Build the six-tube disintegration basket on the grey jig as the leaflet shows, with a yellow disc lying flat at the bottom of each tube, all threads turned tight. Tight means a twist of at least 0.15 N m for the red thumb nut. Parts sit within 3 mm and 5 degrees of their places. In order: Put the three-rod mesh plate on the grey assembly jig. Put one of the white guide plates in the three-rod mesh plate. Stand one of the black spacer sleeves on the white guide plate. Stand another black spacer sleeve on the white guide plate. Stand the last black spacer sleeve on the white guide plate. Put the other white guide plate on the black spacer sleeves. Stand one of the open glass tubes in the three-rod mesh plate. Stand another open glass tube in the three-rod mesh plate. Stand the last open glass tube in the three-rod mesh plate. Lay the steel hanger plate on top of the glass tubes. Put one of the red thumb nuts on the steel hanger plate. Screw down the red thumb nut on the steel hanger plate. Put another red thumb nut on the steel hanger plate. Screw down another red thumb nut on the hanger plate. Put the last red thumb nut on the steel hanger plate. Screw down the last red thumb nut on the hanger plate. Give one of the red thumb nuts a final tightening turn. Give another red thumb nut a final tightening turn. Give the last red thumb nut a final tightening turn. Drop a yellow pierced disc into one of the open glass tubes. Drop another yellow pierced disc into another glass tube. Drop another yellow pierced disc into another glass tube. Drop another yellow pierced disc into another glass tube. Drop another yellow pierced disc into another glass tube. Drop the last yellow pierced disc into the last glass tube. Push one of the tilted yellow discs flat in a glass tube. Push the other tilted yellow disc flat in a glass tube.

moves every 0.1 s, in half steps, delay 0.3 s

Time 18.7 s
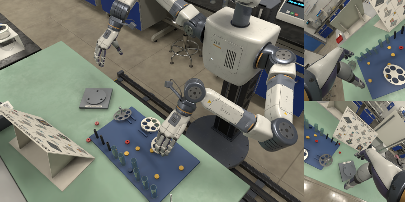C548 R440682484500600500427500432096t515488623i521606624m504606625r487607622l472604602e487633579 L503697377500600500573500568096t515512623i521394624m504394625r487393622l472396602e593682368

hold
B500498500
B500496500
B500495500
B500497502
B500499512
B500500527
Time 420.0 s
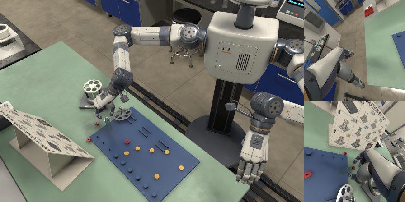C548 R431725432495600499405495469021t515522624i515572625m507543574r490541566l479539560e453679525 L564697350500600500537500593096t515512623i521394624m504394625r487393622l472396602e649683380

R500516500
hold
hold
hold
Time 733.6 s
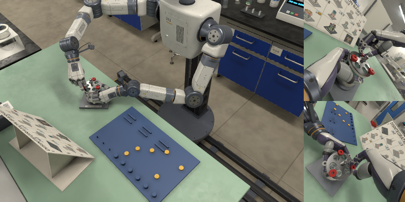C548 R398723482500600500521500402009t512535624i524557626m508560625r490543556l478542551e408666584 L407735486420519557558500581077t515499625i521407626m504406626r488406622l473411609e540747477

R498500500500510500500
R500500500500510500500
R500500500500508500500 Lr500503500
R500500500500510500500t511533484m497483491 Lr500502500
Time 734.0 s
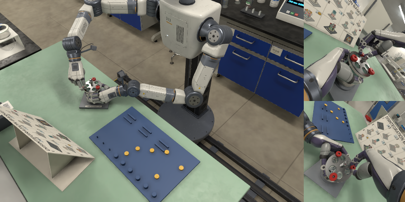C548 R397723482500600500511500401009t513535624i524558626m508560625r490543556l478542551e408665585 L407735486420519557558500581077t515499625i521407626m504406626r487406622l473411609e540747477

R500500500500516500500e502480502
R500500500500522500500 Lr500503500
R500500500500524500500i497482492m500485492
R500500500500524500500
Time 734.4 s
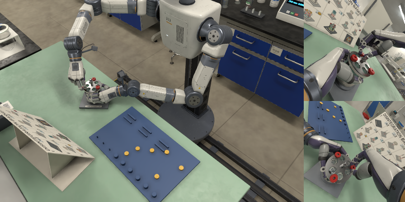C548 R398723482500600500503500400009t514535624i524558626m506559625r490543556l478542551e408663586 L407735486420519557558500581077t515499625i521407626m504406626r487406622l473411609e540747477

R500500500500520500500 Lr500504500
R502500500500514500500
R502500498500510500500m497483491
R502500498500510500500
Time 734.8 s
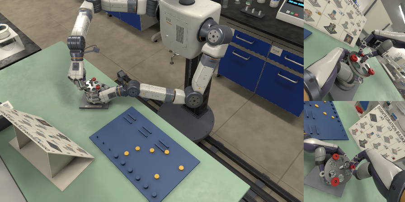C548 R397723482500600500489500401008t515535624i526557626m508560625r490543556l478542551e408660587 L407735486420519557558500581077t515499625i521407626m504406626r487406622l473411609e540747477

R502500498500510502500
R500500498500510502500t511532484m501486493
R502500498500508500500t505531485i494483493m502489495
R500500498500508500500
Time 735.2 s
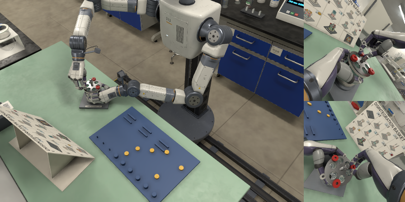C548 R397723482500600500481500402006t514536624i526558625m503556623r490543556l478542551e409659587 L407735486420519557558500581077t515499625i521407626m504406626r487406622l473411609e540747477

R502500498502508500500 Li500511501
R502500498502510500500
R502500498500510500500
R500500498500510500500
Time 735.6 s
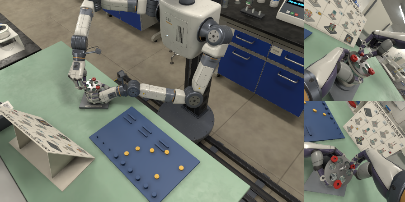C548 R397723482500600500476500403006t513537623i526559626m505557624r490543556l478542551e409658587 L407735486420519557558500581077t515499625i521407626m504406626r487406622l473411609e540747477

R500500498500514500500
R500500498500520500500
R502500498500526500500
R502500500502526500500
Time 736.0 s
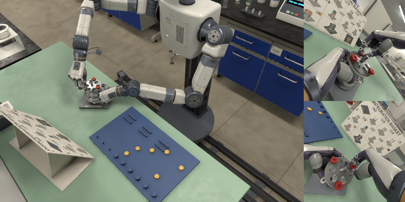C548 R397723482500600500469500405006t512537623i526559626m505557624r490543556l478542551e409657586 L407735486420519557558500581077t515499625i521407626m504406626r487406622l473411609e540747477

hold
R502500498500506502500
Re502492496
hold
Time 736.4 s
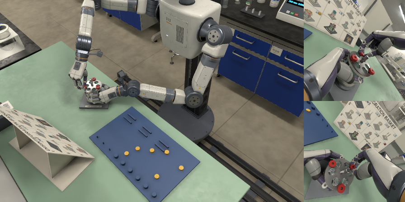C548 R397723482500600500455500411006t510537623i525560626m505557624r490543556l478542551e409656585 L407735486420519557558500581077t515499625i521407626m504406626r487406622l473411609e540747477

hold
hold
hold
hold
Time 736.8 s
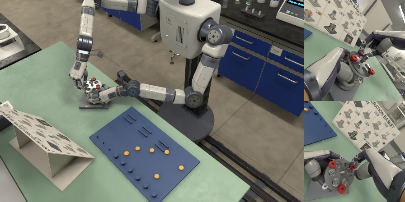C548 R397723482500600499454499411006t510537623i525559626m505557624r490543556l478542551e409655585 L407735486420519557558500581077t515499625i521407626m504406626r487406622l473411609e540748477

Rt508523490i497486494m500490495 Lr501504501
Rt503508498i499495499m500497499
Rt500499500i500501500m500501500
Rt500497500i499504500m500503500 Lr500503500
Rt500496500i500505500m500504500
Rt503491500i499510499m500511500r500498504l500499504
Rt504492501i499506500m501512501r500499504l500499503
Rt504495501m501507501r500498507l501498506 Lr500504501
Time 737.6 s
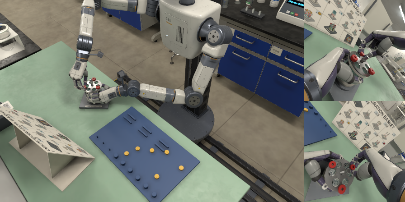C548 R397723482500600500454499411012t509533623i525562626m505560624r490543556l478542551e409655585 L407735486420519557558500582077t515499625i521407626m504406626r488406622l473411609e540748477

Ri500499500m501499501r500500504l501499503
Rt502500500i500499499r500500503l500500503
Rr500500502l500500502 Lr500503500
Rr500500502l501499502
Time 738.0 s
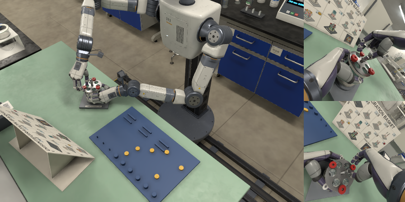C548 R398723482500600500454500411030t514525624i524569626m506571625r490541562l478540556e409655585 L407735486420519557558500582077t515499625i521407626m504406626r487406622l473411609e540748477

Rl501500501
Rr500500501l501500501
Rr500499501l500500501
hold
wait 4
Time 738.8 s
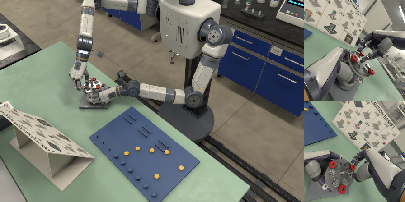C548 R398723482500600500454500411027t515526624i524568625m506568626r490540566l478539560e409655585 L407735486420519557558500582077t515499625i521407626m504406626r487406622l473411609e540748477

hold
hold
hold
hold
hold
hold
hold
hold
hold
hold
hold
hold
hold
hold
hold
Lt501481500
hold
hold
hold
hold
hold
hold
hold
hold
hold
hold
hold
hold
hold
hold
hold
hold
hold
hold
hold
hold
hold
hold
hold
Li499510501
hold
hold
hold
hold
hold
hold
Lt500482500
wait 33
R500488500502494500500
R500478500502482500500
R500476500500462500500
R498488502500444498500
R498496500500434498500
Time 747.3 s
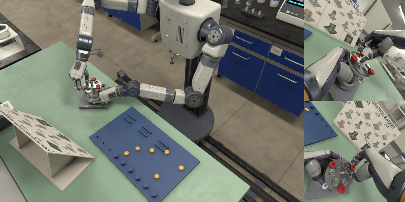C548 R398722482500600500457500410027t515526624i524568625m506568626r490540566l478539560e409655585 L407735486420519557558500581077t515499625i521407626m504406626r487406622l473411609e540748477

R498498500500430500500
R500496500500428500500
R500496500500426500500e497532474
R500496498500426500500
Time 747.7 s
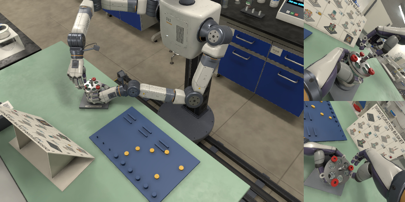C548 R398719482500600501498501400027t515526624i524568625m506568626r490540566l478539560e408660586 L407735486420519557558500581077t515499625i521407626m504406626r487406622l473411609e540748477

R500496498500426500500
R500496498500428500500
R500496500500428500500
R500498500500430500500 Lt500481500
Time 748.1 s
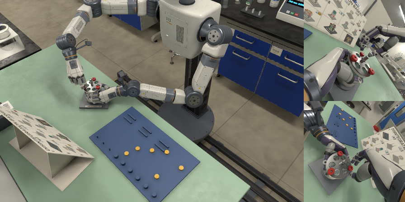C548 R397719482500600501540501408027t515526624i524568625m506568626r490540566l478539560e408665582 L407735486420519557558500582077t515499625i521407626m504406626r487406622l473411609e540747477

R500500498500434500500e515502425
R500504498500452500500
R500506498500468500500
R500506502502484500500
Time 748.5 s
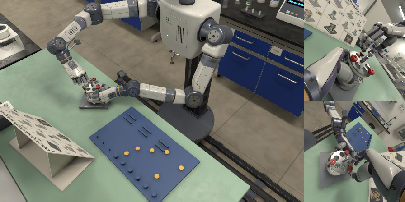C548 R398718482500600500578500437027t515526624i524568625m506568626r490540566l478539560e409669570 L407735486420519557558500582077t515499625i521407626m504406626r487406622l473411609e540747477

R500504500
hold
hold
hold
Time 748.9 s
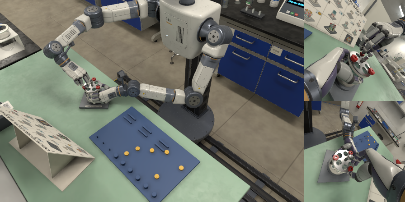C548 R398719482500600500589500454027t515526624i524568625m506568626r490540566l478539560e411670561 L407735486420519557558500582077t515499625i521407626m504406626r487406622l473411609e540748477

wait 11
R498510500
R498520500
R498524500
R500518500
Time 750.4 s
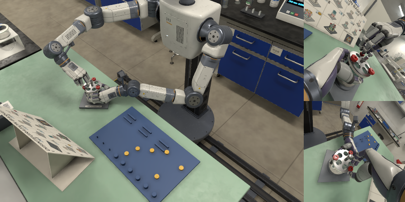C548 R398719482500600500589500454027t515526624i524568625m506568626r490540566l478539560e411670560 L407735486420519557558500581077t515499625i521407626m504406626r487406622l473411609e540748477

R500512500
Lt501481500
hold
hold
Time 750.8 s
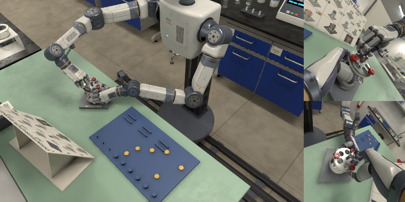C548 R397723482500600500589500454027t515526624i524568625m506568626r490540566l478539560e411672560 L407735486420519557558500581077t515499625i521407626m504406626r487406622l473411609e540748477

hold
R500500500498500500500
hold
R500500500t500505500i500496500m500494500
hold
Ri500496500m500494499
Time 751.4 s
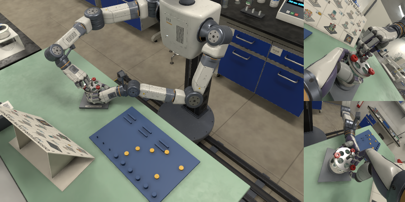C548 R397723482500600500589500454027t515526624i524568625m506568626r490540566l478539560e411672560 L407735486420519557558500581077t515499625i521407626m504406626r487406622l473411609e540748477

Rt500504500i500496500m500494499
Ri500496500m500495500 Li500510501
Rt500504500i500496500m500501500
Rt500499500i500496500m500501499
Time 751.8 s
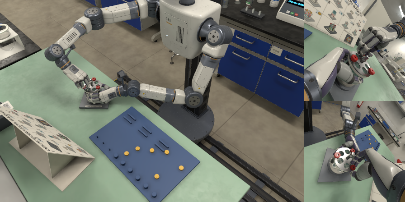C548 R397723482500600500589500454017t515530624i524564625m506562625r490540566l478539560e411672561 L407735486420519557558500581077t515499625i521407626m504406626r487406622l473411609e540748477

Ri500496500 Li500511500
Rt500504499i499499500m500498499
Rt501516496i498494498m499493498r500500498l500500498 Lt500481500
Rt502519494i498492497m499491497r500500497l501500497 Li499510501
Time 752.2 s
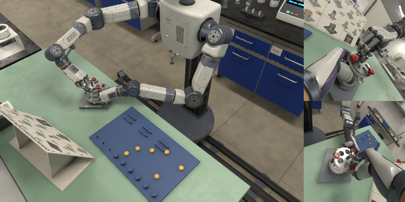C548 R397723482500600500589500454015t515531625i524560625m506562625r490540566l478539560e411672561 L407735486420519557558500581077t515499625i521407626m504406626r487406622l473411609e540748477

Rt501518494r500500497
Rt502521492i498489495m500490495r500500497l501501497
Rt502522491m500489495r500500497 Li500510501
Rl501501498
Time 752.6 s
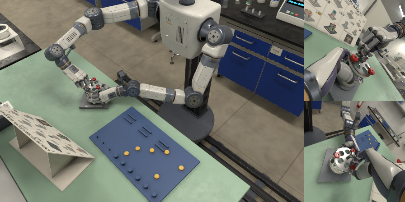C548 R397723482500600500589500454010t515534624i524559625m506560625r490540563l479539557e411672561 L407735486420519557558500581077t515499625i521407626m504406626r487406622l473411609e540748477

Ri498489496r500501497l500500498
Rl500500498
hold
Rt501522492r500501498l500501498
hold
R500498500500504500500
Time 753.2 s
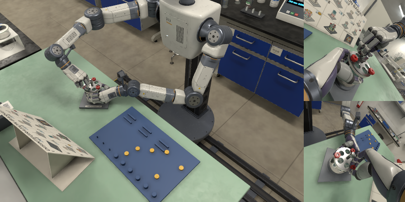C548 R397723482500600500589500454010t516534624i524559625m506560625r490541559l479540553e411672561 L407735486420519557558500581077t515499625i521407626m504406626r487406622l473411609e540748477

R500498500500512500500r500501499l500501499
R500498500500520500500
R500498500500524500500
R500498500500526500500 Lt501481500
R500498500500526500500
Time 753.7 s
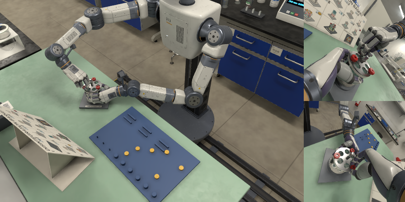C548 R397723482500600500586500449010t515534624i524559625m506560625r490542557l478541551e411672562 L407735486420519557558500581077t515499625i521407626m504406626r487406622l473411609e540748477

R500498500500526500500
R500500500500526500500e493492528
R500500500500526500500t505523491m499488494
R500498500500526500500t506526489i498488495m499486493
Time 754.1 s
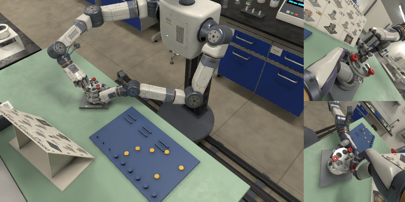C548 R397723482500600500576500436009t513535624i524558625m506560625r490542556l478542551e410672567 L407735486420519557558500581077t515499625i521407626m504406626r487406622l473411609e540748477

R498498500500526500500t508529487i497487495m499484493
R498498500500526500500t509530486i497487494m500484492 Lt500482500
R500498500500526500500 Li499511501
R500498500498526502500r499501499e497486526 Le500502500
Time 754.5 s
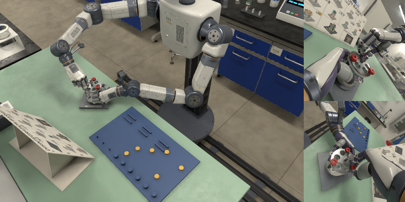C548 R397723482500600500562500422008t511536623i524557624m505560625r490542556l478542551e408671574 L407735486420519557558500581077t515498625i521407626m504406626r487406622l473411609e540747477

R500498500498524502500
R498498500500518500500t512530486m499483491
R498498500500512500500
R498498498500510500500
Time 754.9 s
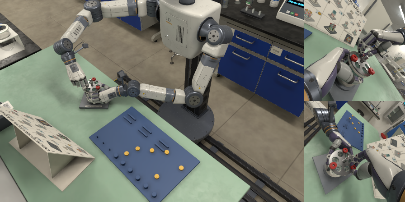C548 R397723482499600500549500413007t509536623i524556624m506561625r490543556l478542551e408669579 L407735486420519557558500581077t515498625i521407626m504406626r487406622l473411609e540747477

R500498500500510500500t514530486m499482491
R498498500500510500500
R498498500500510500500
R500498498500510500500
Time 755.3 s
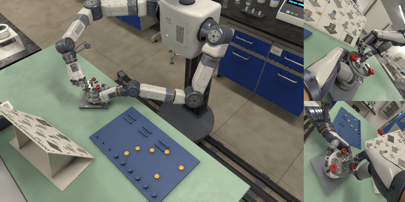C548 R397723482500600500543500410007t510536623i525556624m506561625r489543556l478542551e408668580 L407735486420519557558500581077t515498625i521407626m504406626r487406622l473411609e540747477

R500498498500510500500
R500498498500510500500
R500498500500510500500t514530485i496486494
R500498500500508500500
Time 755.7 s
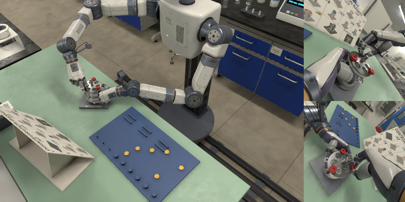C548 R397723482500600500537500407007t511536623i525557624m505560625r489543556l478542551e408668581 L407735486420519557558500581077t515498625i521407626m504406626r487406622l473411609e540747477

R498498500500508500500 Lt499482500
R500498498500510500500
R500498500500510502500
R500498500500510502500
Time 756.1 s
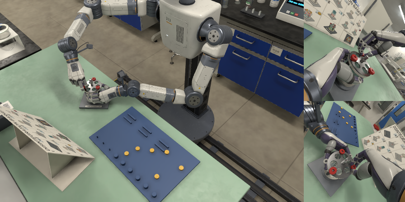C548 R397723482500600500532500405007t512536623i524557624m505560625r489543556l478542551e408667582 L407735486420519557558500581077t515499625i521407626m504406626r487406622l473411609e540747477

R498498498500510500500t514530486
R500498498500510500500
R500500500500498500500 L500500500
hold
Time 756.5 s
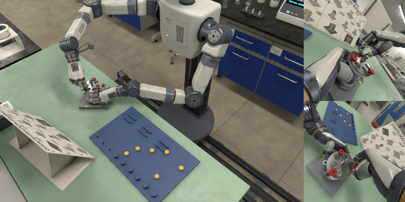C548 R397723482500600500526500404008t512536623i524557624m505560625r489543556l478542551e408667583 L407735486420519557558500581077t515499625i521407626m504406626r487406622l473411609e540747477

R500500500500496500500
hold
Lt500481500
Rt514531485
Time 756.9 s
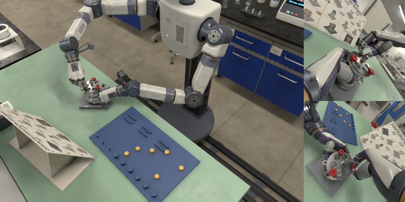C548 R397723482500600500527500404008t513536624i524557625m505560625r489543556l478542551e408667583 L407735486420519557558500581077t515499625i521407626m504406626r487406622l473411609e540747477

hold
Rt514529487m500484492
Rt507515495i498493497m500492496 Lt501481500
Rt499500500i500501500m501500500
Rt499498500i500503500m501503500
Rt500496500i500504500m500504500
Rt502492500i500508500m500508500r500498502l500499502
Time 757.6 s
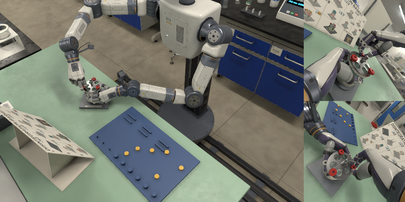C548 R397723482500600500527500404009t513535624i524558625m504560625r489543556l478542551e408667583 L407735486420519557558500581077t515499625i521407626m504406626r487406622l473411609e540747477

Rt503492500i500509500m501507500r500499504l500499503
Rt502495500i499506500m501503500r501497504l501498506
Rt501499500i499502500r500499505l501499504
Rr500500504l500500503
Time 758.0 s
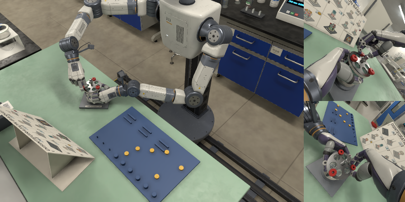C548 R397723482500600500527500404022t513528624i524565625m505567625r490542557l478541552e408667583 L407735486420519557558500581077t515499625i521407626m504406626r487406622l473411609e540747477

Ri500499501r500500504l500500502
Rr500500502
Rr500500502l501500501
Rr500500502l501500501
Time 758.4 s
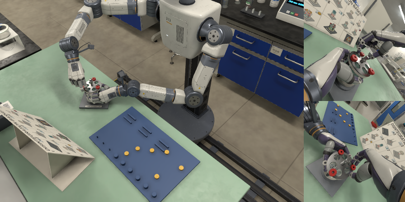C548 R397723482500600500527500404027t515526624i524568625m506568625r490541563l478540557e408667583 L407735486420519557558500581077t515499625i521407626m504406626r487406622l473411609e540747477

hold
Rl500499501
hold
hold
hold
hold
hold
hold
hold
Lt502481500
hold
hold
Lt501481500
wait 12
R502480500500498500500
R506458500500494500500
R528436495500488500500
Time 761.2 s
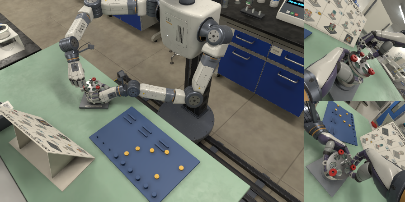C548 R397723482500600500527500404027t515526624i524568626m506568625r490540566l478539559e408667583 L407735486420519557558500581077t515499625i521407626m504406626r487406622l473411609e540747477

R554434494500482500500
R576446489500478500500e504470494
R580472491500478500500
R564510492502482500500
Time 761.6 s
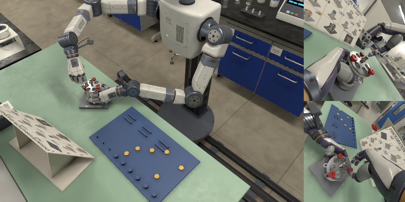C548 R401715482500600500532500405027t515526624i524568626m506568625r490540566l478539559e408665583 L407735486420519557558500581077t515499625i521407626m504406626r487406622l473411609e540747477

R540540495500486498500
R516552497500492498500
R504546500
R500526500
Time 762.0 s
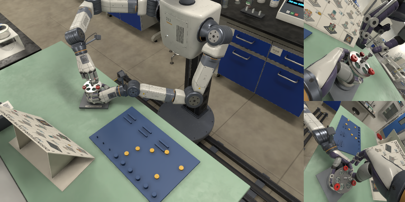C548 R414711480499600500544501410027t515526624i524568626m506568625r490540566l478539559e408661582 L407735486420519557558500581077t515499625i521407626m504406626r487406622l473411609e540747477

hold
hold
hold
hold
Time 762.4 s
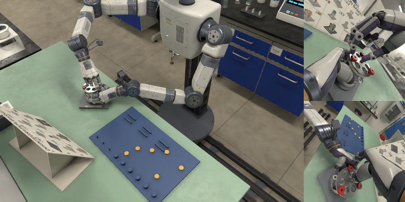C548 R415719480500600500546500411027t515526624i524568626m506568625r490540566l478539559e408665581 L407735486420519557558500581077t515499625i521407626m504406626r487406622l473411609e540747477

hold
hold
hold
hold
Lt502481500
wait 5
R502510500
R502520500 Lt501481500
R500524500
R500520498
R500512498
hold
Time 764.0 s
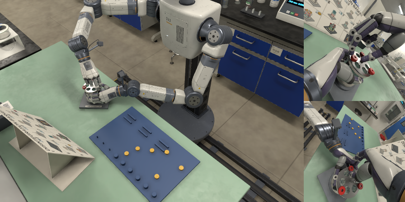C548 R416721480500600500546500411027t515526624i524568626m506568625r490540566l478539559e408667581 L407735486420519557558500581077t515499625i521407626m504406626r487406622l473411609e540747477

Li500510500
hold
hold
hold
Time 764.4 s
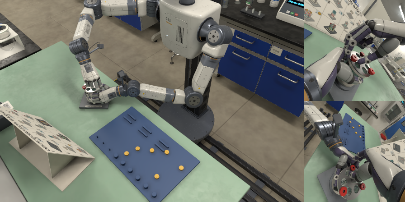C548 R415723480500600500546500411027t515526624i524568626m506568625r490540566l478539559e408668581 L407735486420519557558500581077t515499625i521407626m504406626r487406622l473411609e540747477

hold
Rt500504501i500494500m501496501
hold
Rt500505500i500494500m500495500
Rt500506500i500494500m500494500
Rt500506500i500494500m500494500
Rt500501500i500494500m500495500
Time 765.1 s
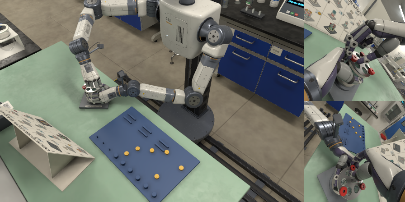C548 R415723480500600500546500411019t515529625i524562626m507565626r490540566l478539559e408668581 L407735486420519557558500581077t515499625i521407625m504406626r487406622l473411609e540747477

Rt500504499i500497499m500498499
Rt501517495i498492497m499494497r500500498l501500499
Rt503530488i497487494m499488494r500500497l501500497
Rt504537483i496483492m499485492
Rt504535484m499485492r500500497l501500497
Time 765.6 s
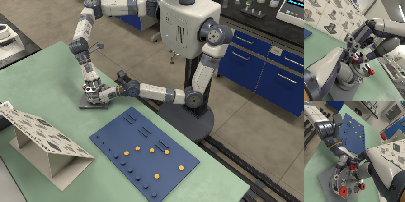C548 R416723480500600500546500411013t515530625i524558626m506559626r490540566l478539559e408668581 L407735486420519557558500581077t515499625i521407625m504406626r487406622l473411609e540747477

Rt503534484i496482492m499484492r500500497
Ri497481492l501501498
Rm501486493r500500497l500500498
hold
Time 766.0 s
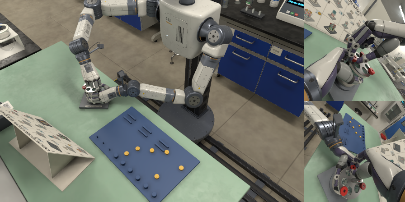C548 R416723480500600500546500411009t516534624i523558626m504558625r490540562l479539556e408668581 L407735486420519557558500581077t515499625i521407625m504406626r487406622l473411609e540747477

Rm502488494r500501497l500500498
hold
hold
R502498500502508500500t502533484r500501498l500501499e500488500
